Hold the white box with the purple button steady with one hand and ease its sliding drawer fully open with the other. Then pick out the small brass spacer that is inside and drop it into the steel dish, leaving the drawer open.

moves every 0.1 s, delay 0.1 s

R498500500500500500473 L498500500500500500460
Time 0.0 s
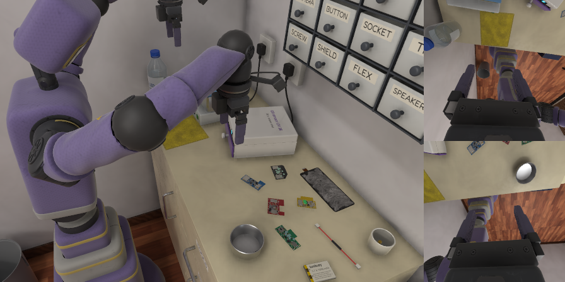C539 R506601382500600500538500407068e468566343 L468584470500600500537500407068e414555467

R497504507501501499500 L504505499500501497460
R497512518504503498500 L513514499501504493460e506511509
R496520528506504497500 L521523499502506490460e508518515
R495524536507505496500 L528528498502507487460e510521516
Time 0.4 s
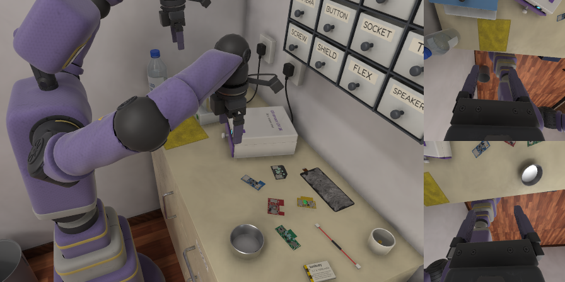C539 R506605388502600503535502406068e469567343 L472588470507600501534499406045e415557469

R495526540508506495500 L530530497502507485462
R495527541509506495500 L531531497502508485500
R494527541509506495500 L531531497502508485500
R495527540509506495500 L531530497502508485500
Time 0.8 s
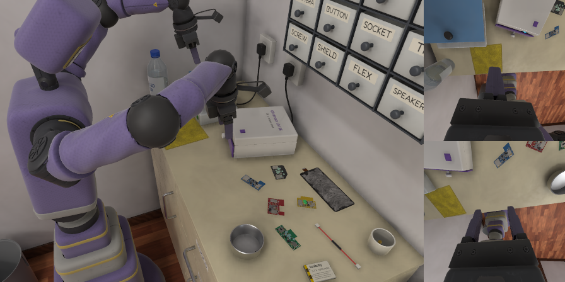C539 R504617406510599514527511404041e471570348 L487602469528596502522496403000e417565475

R495527540508506495500e506506524 L531530497502508485500
R495527540508506495500 L531530497502508485500
R495527541509506495500 L530530497503508484500
R495527540509507495500 L530530496503508484500
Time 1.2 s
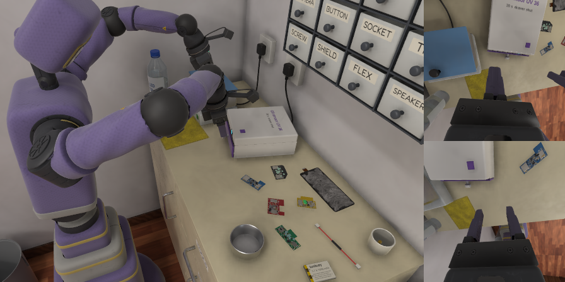C539 R502630424519595524519520404041e474572359 L501616468549587501509496401000e422572478

R495526538508506495500 L530529496502508485500
R495524537508505495500 L529527496502508486500
R496520531507505496500 L523522496502506488500
R497514522506504497500 L516516497501504491500
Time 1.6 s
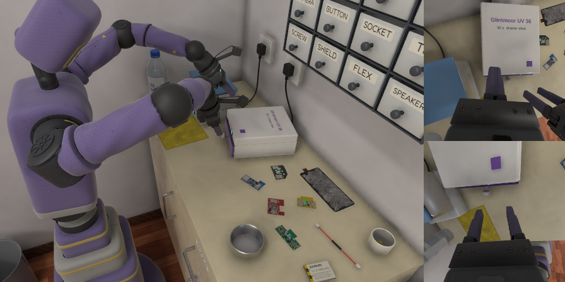C539 R501642441527591532512530405041e475577372 L515629467566575497497499400000e428581478

R497508512 L508509497501503495500
L502503498501501498500
R499499499501500499500
R499499498
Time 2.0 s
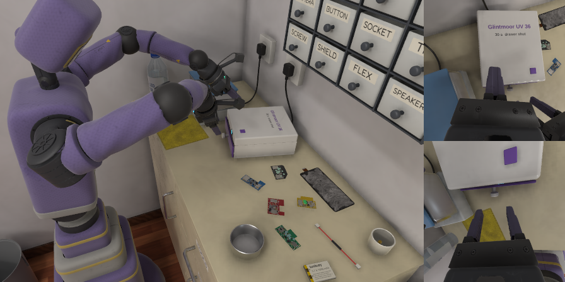C539 R500645446530589535510534406041e474580378 L519632466570571495493500400000e430586477

hold
hold
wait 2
R498499497 L497499497
L496498497
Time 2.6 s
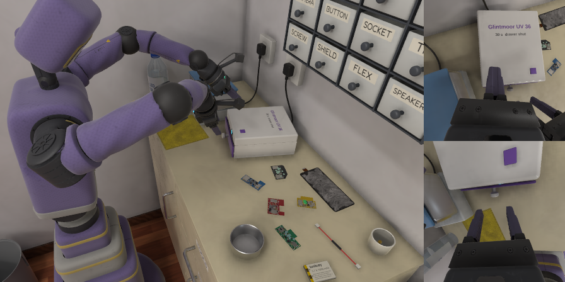C539 R500645446530588536510534407041e474580378 L519632466570571495493500400000e430586477

L497498497
hold
hold
R503510503 L498512499
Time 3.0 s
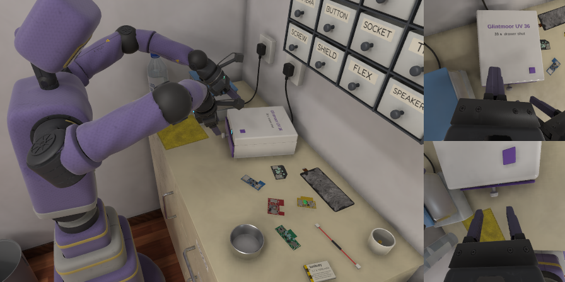C539 R500645445530588536510534407041e474580378 L518632466570571495494500400000e430585477

R507522508 L499523500
R508526510 L499523500e507511496
R508524509e498523518 L499518499
R506520507e497521515 L498514498e505506496
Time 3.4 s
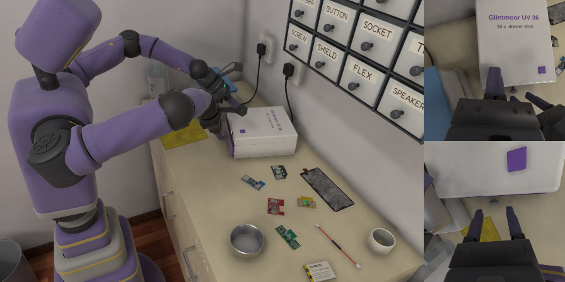C539 R504654449530589536510534407041e475587382 L519641467570571495494500400000e431588477

R504515505 L497511498e505509498
R502509501 L497507497
R500503499
hold
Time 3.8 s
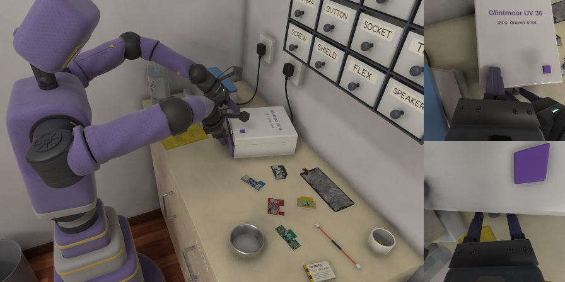C539 R505660452530588536510534407041e474593386 L518643466571570495493500400000e432590476

R500499499500500500460
R499499499
hold
hold
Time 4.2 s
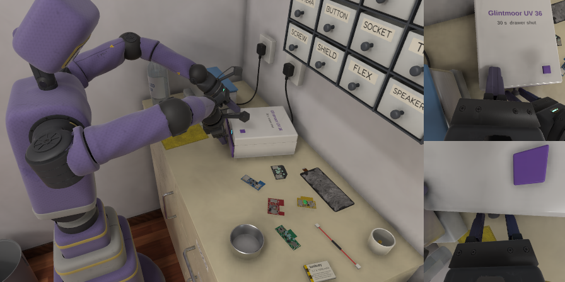C539 R505660452530588536510534407028e474594387 L519643466572570495493500400000e432590476

hold
hold
R498499498
R491500498
R482500497e501497497
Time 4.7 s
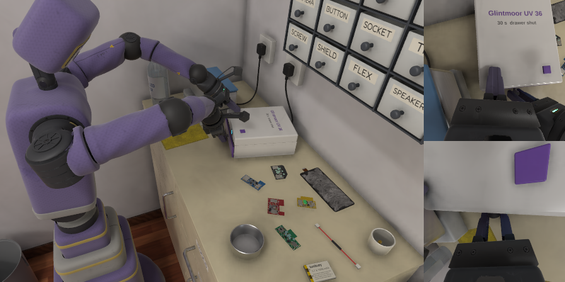C539 R505660452530588536510534407019e474594387 L519643467572570495493500400000e432590476

R475500496e502497496
R472500496e501496497
R472500496e501497497
R472500496e500497499
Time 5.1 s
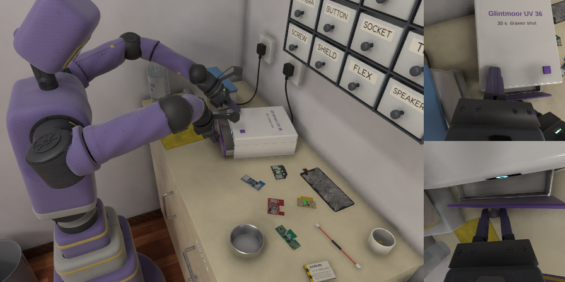C539 R497660451531588536510535407019e474591385 L519643466572570495493500400000e432590476

R472500496e499496500
R471500496
R471500496
R473500497
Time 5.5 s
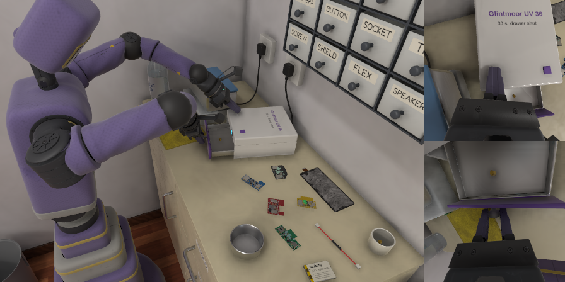C539 R485660449531588536510535407019e474588385 L519643466572570495493500400000e432590476

R476500497
R479500497
R483500498
R488500498
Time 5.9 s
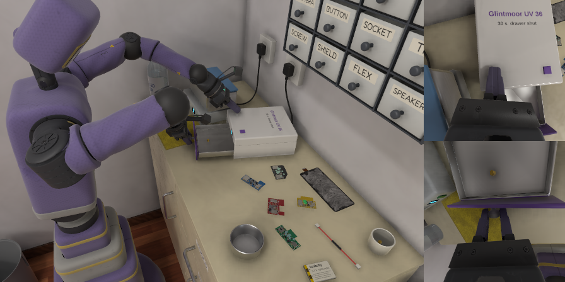C539 R476660448531588536510535407019e473587386 L519643466572570495493500400000e432590476

R492500499
hold
hold
hold
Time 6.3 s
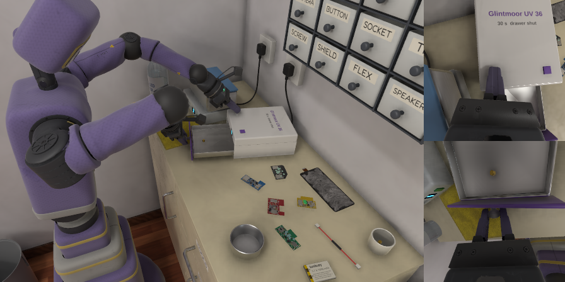C539 R473660448531588536510535407019e472587387 L519643466572570495493500400000e432590476

R498500499499499500513
hold
hold
hold
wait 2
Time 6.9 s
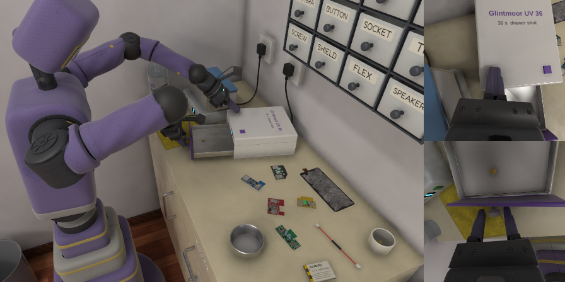C539 R472660448531588536511534407032e472586387 L518643467572570495493500400000e432590476

R499495499498499500500 L498501499
R499486499495496500500 L498491499
R499477498493493500500 L495477500500500501540
R499472497490491500500 L489466501500500500540
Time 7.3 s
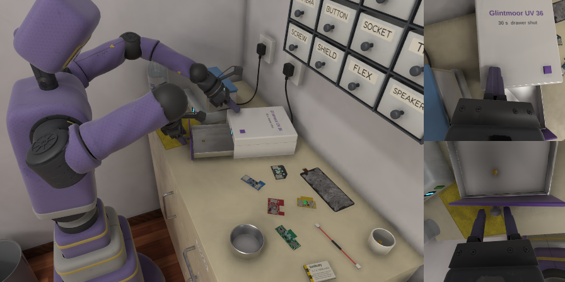C539 R473657448530590533513530406032e472584387 L519642467571571495493500400000e432590476

R504473499488490500500 L484462502500500500540
R514478501488490501500 L480464505501500500540
R522484502489490501500 L480468506501500500540
R525489503489491500500 L481471506500500500500
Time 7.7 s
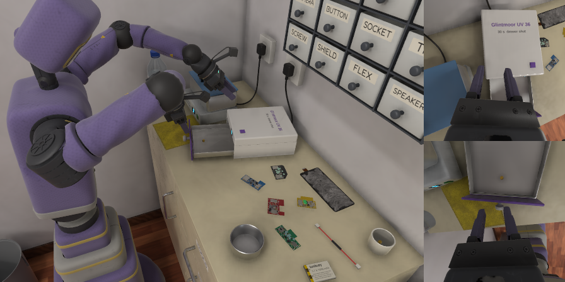C539 R476646448525594521527514405032e470579387 L513627469571571496494500400042e424582481

R522491503491492500500 L484476505
R516493502493494500500 L487482503
R510496500496496500500 L492488501
hold
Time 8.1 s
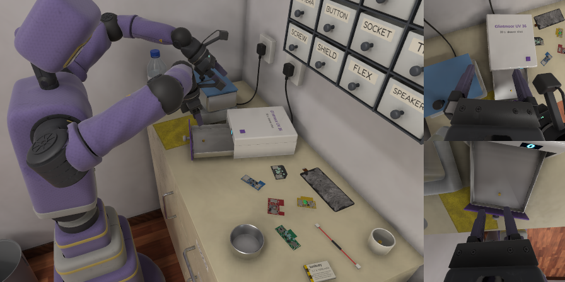C539 R486642450522597510538501408032e469582390 L506616472571571495494500400068e417578484

hold
R499499498500500499500
hold
R500508497
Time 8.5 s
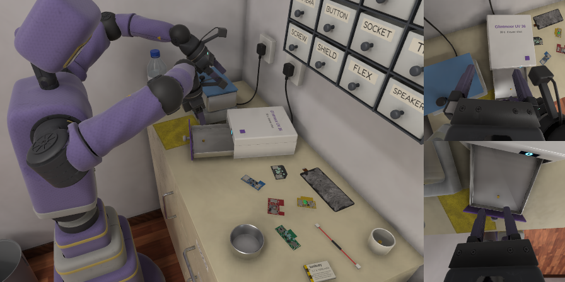C539 R487642450522597509540500408032e469583391 L506615472571571495493500400068e416578484

R502524495
R504534494
R503536495
R500531497
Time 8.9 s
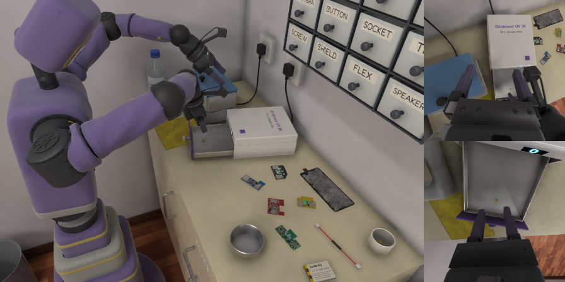C539 R488651449522597509540500408032e470588391 L505615472571571495494500400068e416578484

R499522498
R499512498
L498499498
R499500498
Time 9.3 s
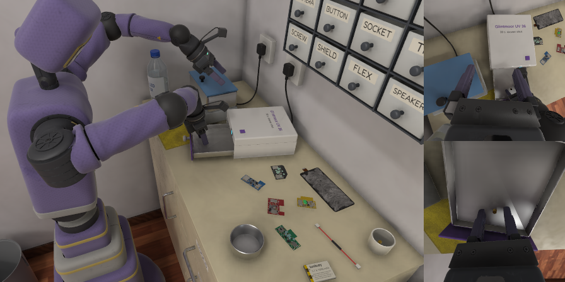C539 R489662449522597509540500408032e470594392 L505615472571571495493500400068e416578484

R499499498500500500468
hold
hold
hold
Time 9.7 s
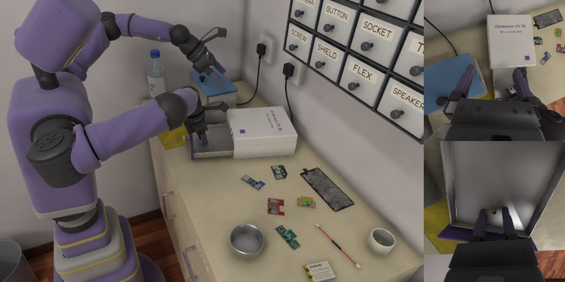C539 R489662449522597509540500408019e470594393 L505615472571571495494500400068e416578484

hold
hold
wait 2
R499485498
R500470497
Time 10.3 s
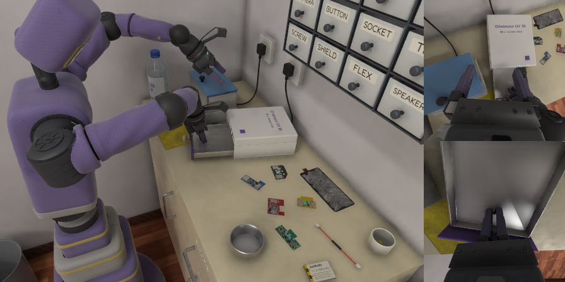C539 R489661449522597509540500408006e470594393 L505615472571571495493500400068e416578484

R502461488e502476490
R505460478
R508472465
R512488454
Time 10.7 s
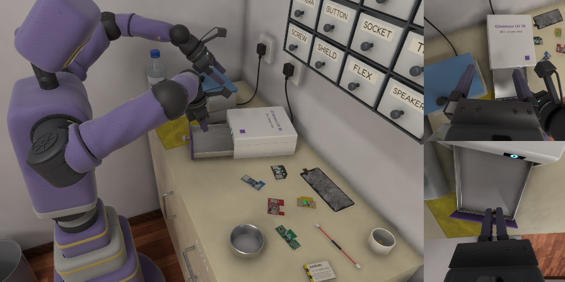C539 R490645443522597510540500408006e472583386 L505615472571571495493500400068e416578484

R513497448
R513500447
R513501448
R513501448e501500458
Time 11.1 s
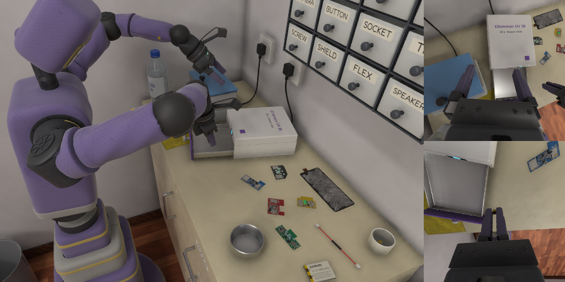C539 R497643421522597510540500408006e476578366 L505615472571571495493500400068e416578484

R513501448e497500457
R513502448e496509455
R512502448e494516454
R513502448
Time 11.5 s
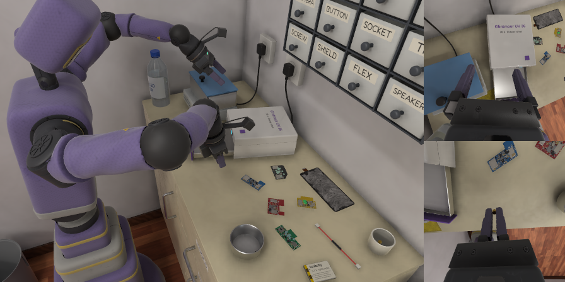C539 R503644399522597510540500408006e475579345 L505615472571571495493500400068e416578484

R513502448e488518462
R513502448
R513503448
R512506449
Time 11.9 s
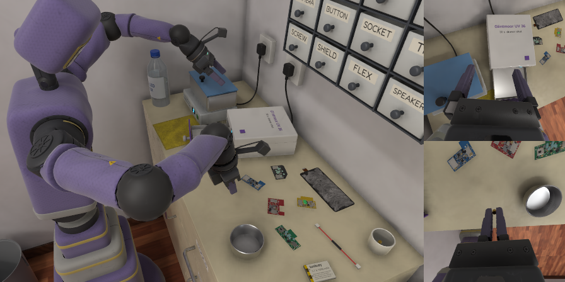C539 R509644376522597510540501408006e469587326 L505615472571571495493500400068e416578484

R511509452
R511511456
R508510465
R505507476
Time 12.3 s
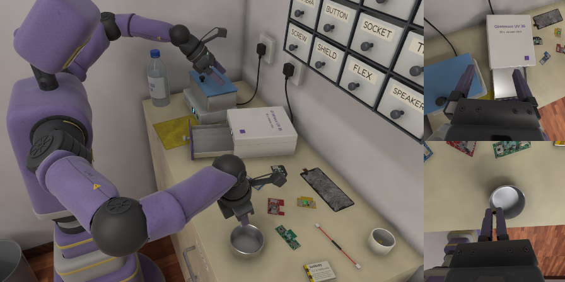C539 R515648357522597510540501408006e462593316 L505615472571571495493500400068e416578484

R502504488
hold
R498499500
hold
hold
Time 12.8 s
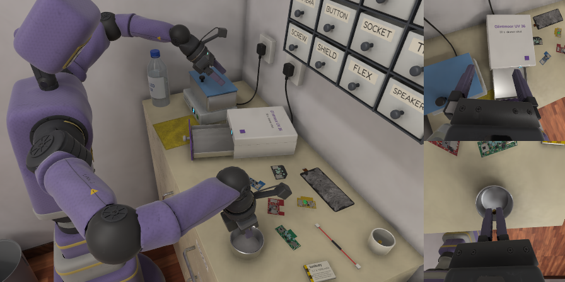C539 R516650352522597509540500408006e460595314 L505615472571571495494500400068e416578484

hold
R498499501
R498499502
hold
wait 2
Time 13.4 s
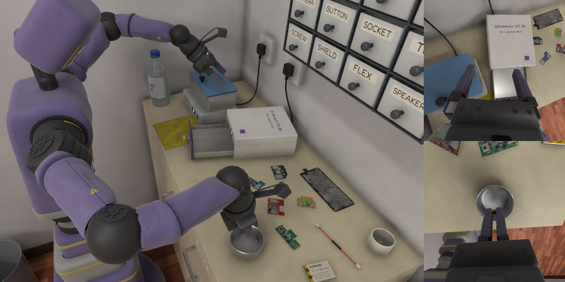C539 R516650352522597509540500408006e460595314 L505615472571571496493500400068e416578484

R499510501
R500520501
R500522501
R499519501
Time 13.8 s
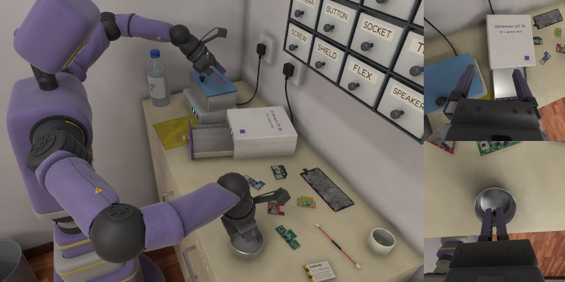C539 R516656353522597509540500408006e461595315 L505615472571571496494500400068e416578484

R499515500
R499510500500500499514
R498504500
hold
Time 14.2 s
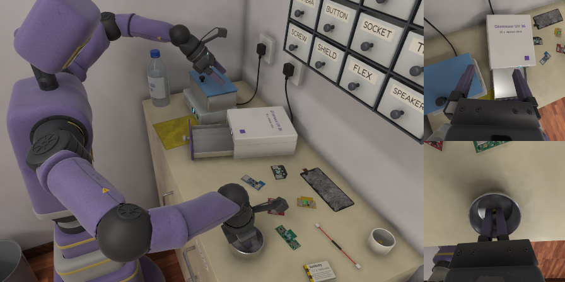C539 R517663353522597509540500408008e463597316 L506615472571571496493500400068e416578484

hold
hold
hold
R498486501
R497471500
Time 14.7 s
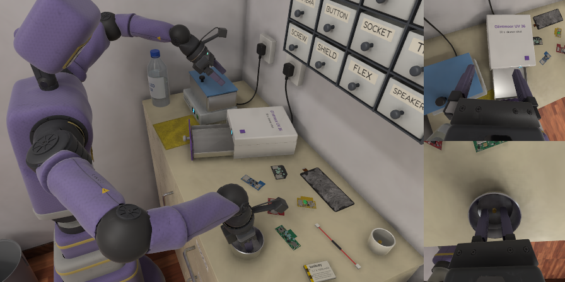C539 R516662353522597509540500408020e463597316 L506615472571571496494500400068e416578484

R495461499
R494457499500500500540
R494461499500500500540
R494469499500500501540
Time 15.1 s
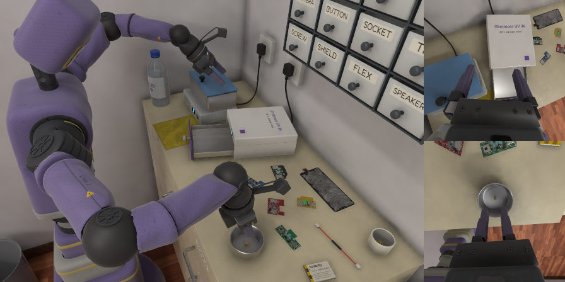C539 R515645352523597510540500408025e459595313 L505615472571571495493500400068e416578484

R495483499500500501536
hold
hold
hold
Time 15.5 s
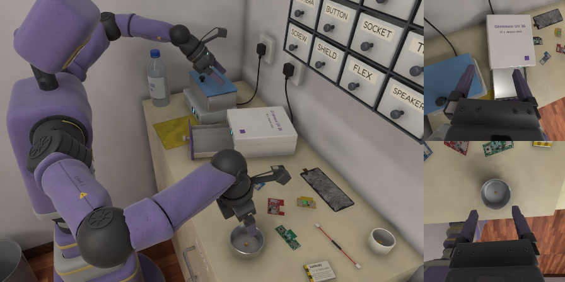C539 R514639352522597510540500408067e458594312 L506615472571571495493500400068e416578484

hold
hold
hold
hold
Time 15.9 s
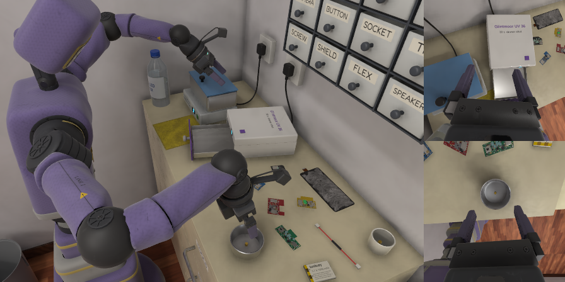C539 R514639352522597510540500408068e458594312 L505615472571571495493500400068e416578484

hold
hold
hold
